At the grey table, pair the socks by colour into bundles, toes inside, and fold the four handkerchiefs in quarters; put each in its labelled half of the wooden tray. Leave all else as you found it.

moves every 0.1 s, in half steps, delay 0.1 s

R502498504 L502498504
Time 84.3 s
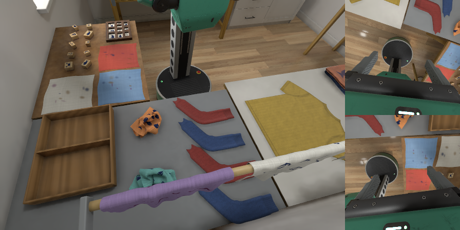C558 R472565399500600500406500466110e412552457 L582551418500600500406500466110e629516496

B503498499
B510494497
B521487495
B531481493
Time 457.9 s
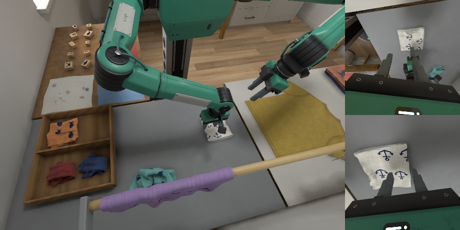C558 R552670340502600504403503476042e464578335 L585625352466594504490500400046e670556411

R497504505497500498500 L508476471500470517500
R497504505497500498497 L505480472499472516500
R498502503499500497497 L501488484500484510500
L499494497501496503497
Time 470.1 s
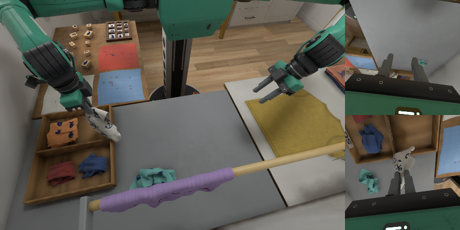C558 R435621328506600502477500597009e372569399 L587620344453588494515501401043e674558416

R576474499501500491500
R580478499501500491500
R580482499501500491500
R582484501501500491500
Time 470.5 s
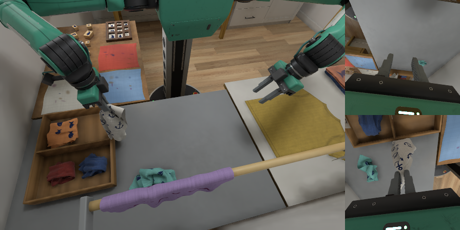C558 R452616327511599503477500597009e377563390 L587620344453588494515501401043e674559416

R578488503502500494500
R574492502502500494500
R570496504500500493500e532480457
R569498506499500494500
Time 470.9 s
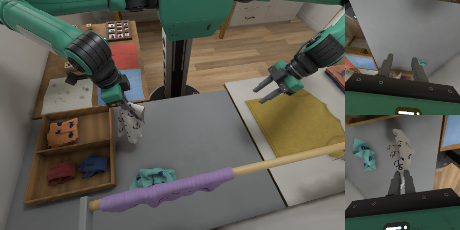C558 R467614328516599504477499597009e383559379 L587620344453588494515501401043e674559416

R569498506501500496500
R567498505501500496500
R567500505501500496500
R566502506501500496500e540486460
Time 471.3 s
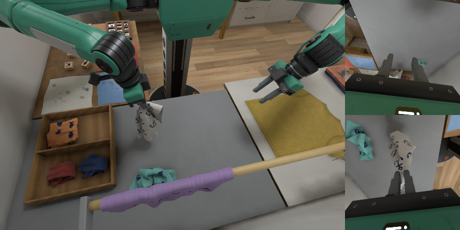C558 R484614329520598505477499597009e391556370 L587620345453588494515501401043e674558416

R563502507501500496500e542488461
R563502507499500494500e539490464
R563506507
R562508509499500497500
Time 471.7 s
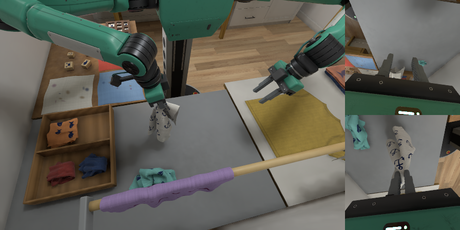C558 R497615330522597506477499597009e399553362 L587620345453588494515501401043e674559416

R562508509
R555510509499500497500
R533506505
R509500504
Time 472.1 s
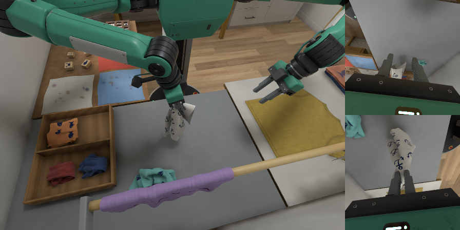C558 R512617332524597506477500597009e409552355 L587620344453588494515501401043e674559416

hold
hold
hold
hold
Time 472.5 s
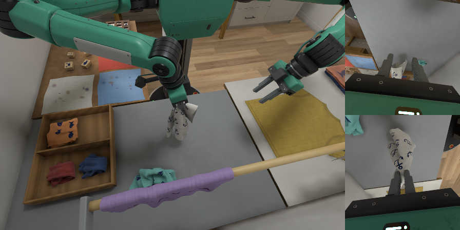C558 R513617332525597506477500597009e410552354 L587620345453588493515501401043e674559417

R499500502
R497500501
hold
hold
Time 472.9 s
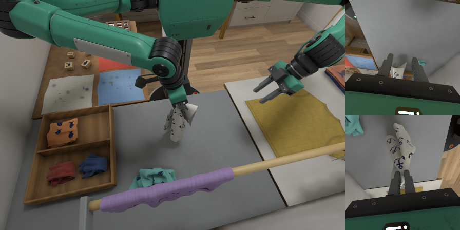C558 R513618332525597506477500597009e410552354 L587620345453588493515501401043e674559417

hold
hold
hold
hold
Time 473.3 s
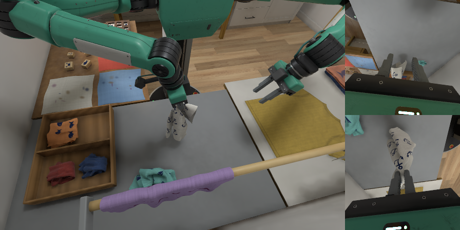C558 R513618332525597506477500597009e410552354 L587620345453588493515501401043e674559417

hold
hold
hold
hold
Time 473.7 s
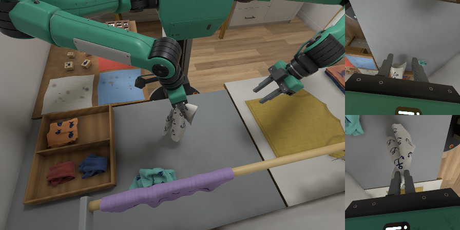C558 R513618332525597506477500597009e410552354 L587620345453588493515501401043e674559417

hold
hold
hold
hold
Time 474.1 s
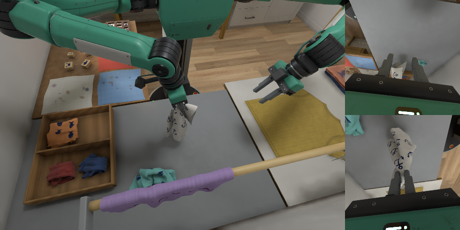C558 R513618332525597506477500597009e410552354 L587620345453588493515501401043e674559417

hold
hold
hold
hold
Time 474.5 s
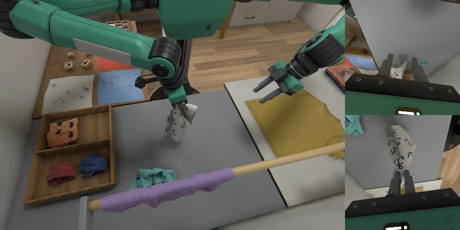C558 R513618332525597506477500597009e410552354 L587620345453588493515501401043e674559417

hold
hold
hold
hold
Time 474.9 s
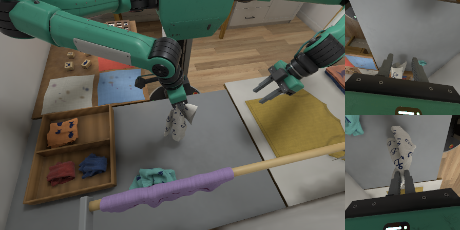C558 R513618332525597506477500597009e410552354 L587620345453588493515501401043e674559417

hold
R501484503502500497500 L484512501497498515500
R501470503502500494500e495490507 L467524502495496528500e510538507
R501464503502500494500 L464526502495496533500e510544510
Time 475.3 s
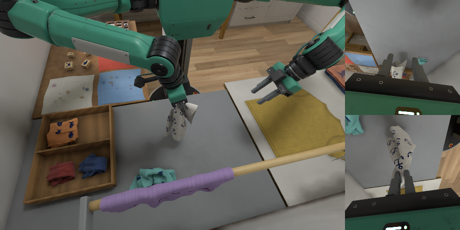C558 R513616332526596507477500597009e410552354 L586621344449586492516500401043e675561417

R501464503501500496500 L463524501495496533500
R499464502502500494500 L463526501496496534500
R499464502502500494500 L461526500493496534500
R499466502500500493500 L460526499493496534500
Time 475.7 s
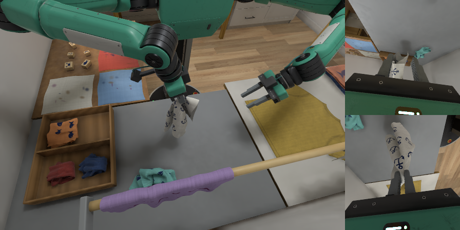C558 R513608332531595508477499597009e408550356 L576628344428568487519501402043e676571419

R501464503500500493500 L458524501493496534500
R499464502502500494500 L458524501493496534500
R499466502502500494500 L458524501495498533500
R502466501502500494500 L457526499493498532500
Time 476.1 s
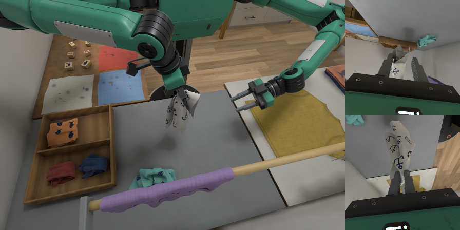C558 R513600332535593509477500597009e406549358 L567634343413547482521501402043e676587421

R501466503502500494500 L455524498492496533500
R499466502500500493500 L457524499493496534500
R499466502500500493500 L458522501493496532500
R501480503 L476514500495496518500
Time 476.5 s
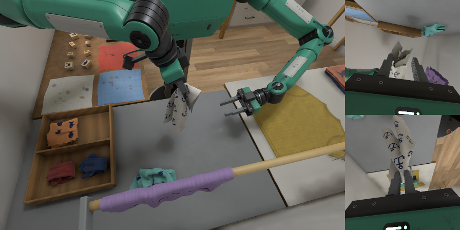C558 R513593332540591509477500597009e404549359 L558640342405523478523501403043e671608422

R501492503 L492504502498498506500
hold
hold
hold
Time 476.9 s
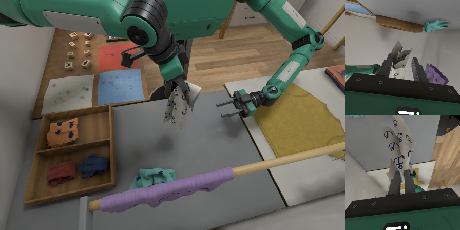C558 R513591332541591510477500597009e404549360 L555641342404517476524501403043e668615424

hold
hold
hold
hold
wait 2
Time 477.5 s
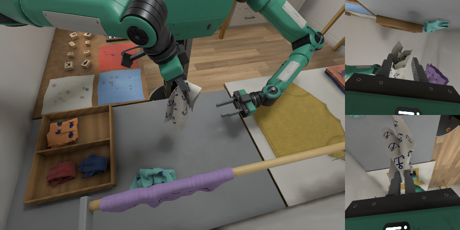C558 R513591332541591510477500597009e404549360 L555641342404517476524501403043e668615424

hold
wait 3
L479500481498500503500
L458504462498498506497e463522458
L452506460499496504500
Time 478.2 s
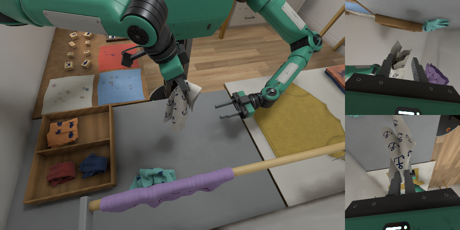C558 R513591332541591510477500597009e404549360 L552641339404515476524500403043e666617422

L456502465499496504497
L459500472498496506500
L461498478499494504500
L462498481499494504500
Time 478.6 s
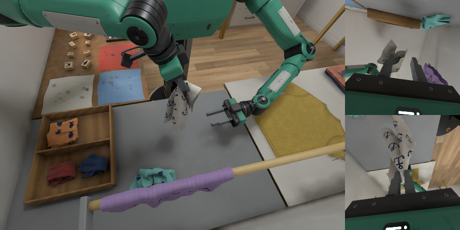C558 R513591332541591510477500597009e404548360 L544642332404512474527501404039e658622414

L464498482498496503497
L466498486498496503500
L471496490
L482498498
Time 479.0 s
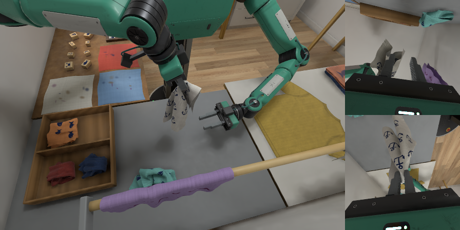C558 R513591332541591510477500597009e404548360 L535642327405509470530500405036e652625410

L494498501
hold
hold
hold
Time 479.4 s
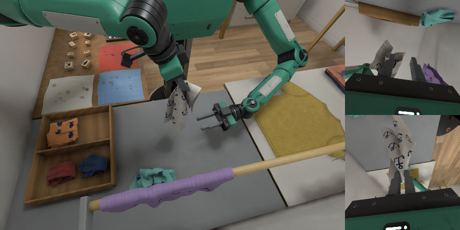C558 R513591332541591510477500597009e404548360 L533642326405509470530500405036e650626408

hold
hold
L503498502
hold
hold
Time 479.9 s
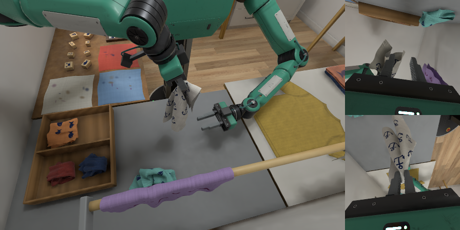C558 R513591332541591510477500597009e404548360 L534642326405509470530500405036e651626408

hold
L501498503
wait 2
L489496498500498500500
L472492491500494500500
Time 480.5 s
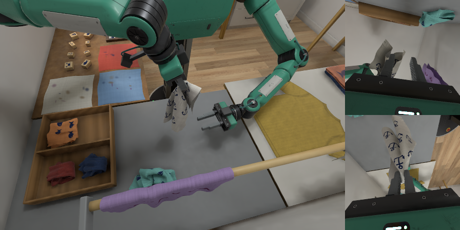C558 R513591332541591510477500597009e404548360 L534642326405509470530500405036e651626409

L460490487500492500500
L460490487500492500500
L465492488500494500500
L466492489500496500500
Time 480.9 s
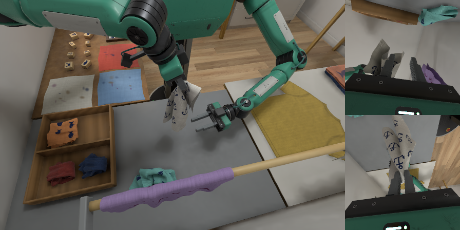C558 R513591332541591510477500597009e404548360 L526641323407509465535501406036e646626404

L470494491500496500500
L470494491500496500500
L472494491500496500500
L474494492500496500497
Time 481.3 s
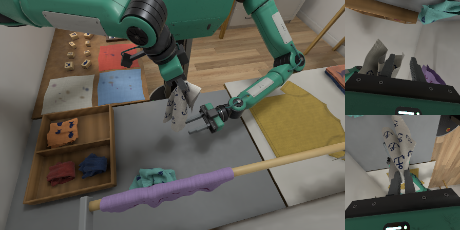C558 R513591332541591510477500597009e404548360 L520640321408509463538501407036e642625399

L475496495500496500497
L476494496
L485496497
L496498499
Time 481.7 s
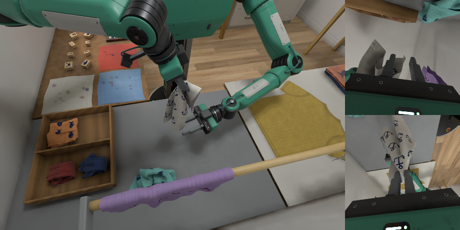C558 R513591332541591510477500597009e404548360 L513639318409509460540501408033e637625395

hold
hold
L497500501
L492502497500500500497
L491502496
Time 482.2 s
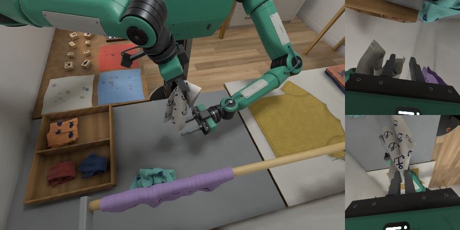C558 R513591332541591510477500597009e404548360 L512639318409509460540501408033e636625395

L492502497
hold
hold
hold
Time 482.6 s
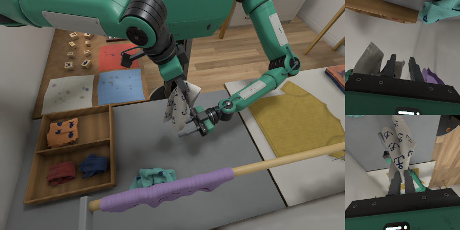C558 R513591332541591510477500597009e404548360 L510640317409509460540501408030e634625394

L502498501499500502484
hold
hold
hold
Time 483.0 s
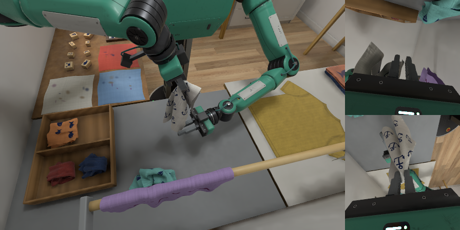C558 R513591332541591510477500597009e404548360 L510640316409508460540501408014e634626394

L501496503500500500486
hold
hold
hold
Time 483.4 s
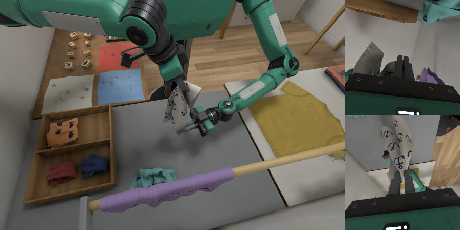C558 R513591332541591510477500597009e404548360 L510640317409508460540501408002e634626394

hold
hold
hold
L502498504
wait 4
R492502502501500498500 L516486509501502496500
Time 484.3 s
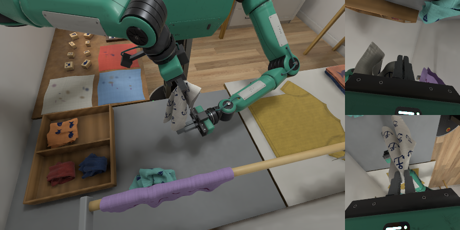C558 R513591332541591510477500597009e404548360 L510640317409508460540501408002e634626394

R481506499 L531474514502504494500
R477506499499500497500e484508513 L537468516503506492500
R480508498501500496500e484508513 L535468519503506492500
R480508498501500496500 L534466518503506492500
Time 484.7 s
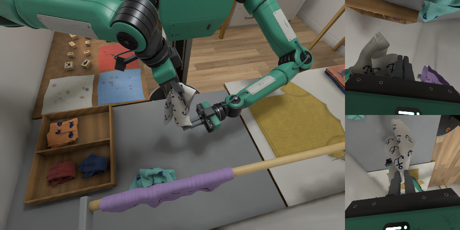C558 R509593331543590510477500597009e400550362 L516635319408513463538501407002e641617393

R478510497501500496500 L534466518502506489500
R480510498501500496500 L534464518504506488500
R480510498501500496500 L532462517504506488500
R481512499501500496500 L532462517504508488500e525410493
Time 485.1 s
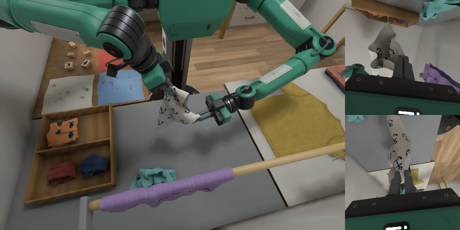C558 R504595330546588511477500597009e396553365 L524628323408522467534501406002e650601391

R482512498501500496500 L531460519505508486500e521406495
R482514498502500494500 L529458518506506485500
R482516498502500494500 L529458518504506483500
R482516495500500493500 L530458520504508481500
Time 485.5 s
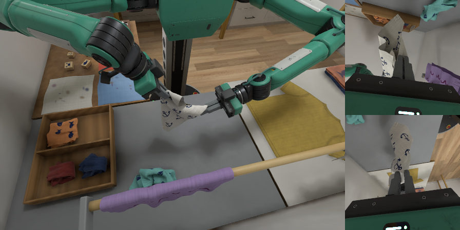C558 R500599328550586512477499597009e392557369 L530619326410532472530501405002e655580391

R483516496500500493500 L528456519505508479500
R483516496502500494500 L528454519506506480500
R485516494502500494500 L526456518505506482500
R492510497501500496500 L516472511502504487500
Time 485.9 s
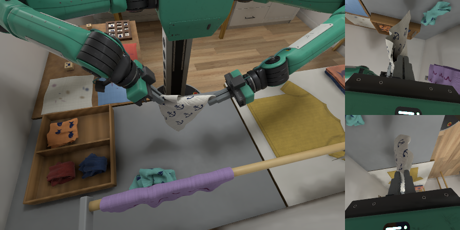C558 R496603327554583513477500597009e389560372 L537609330414547478525501403002e656558393

R499502502 L505490506501502496500
hold
hold
hold
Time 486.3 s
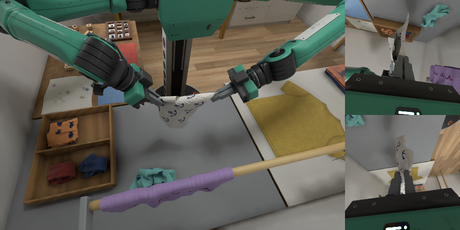C558 R495604326556582513477500597009e388562373 L538607331416550480524501403002e655551394

hold
R501496506
hold
hold
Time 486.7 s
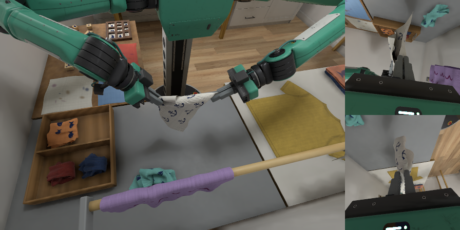C558 R495604326555582513477500597009e388562373 L538607331416550480524501403002e655551394

hold
R501498503500500500510
hold
hold
